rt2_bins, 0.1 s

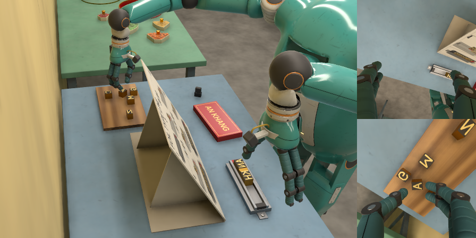R 499 -459 67, -1 0 -100, 90 43 -1, 33, tips 0 -25 145, 12 25 147, -12 25 146. L 516 323 255, 0 0 -100, 0 -100 0, 126, tips 0 75 145, 12 -74 147, -12 -74 147. Base. Camera 1024 789 836, -43 -70 -57, -86 50 3

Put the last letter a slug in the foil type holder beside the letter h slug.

0 128 128 124 128 128 129 188 128 128 128 128 128 128 128 128 128 128 128 128 128 128 128 0 128 128 128 128 128 128 128 128 128 128 128 128
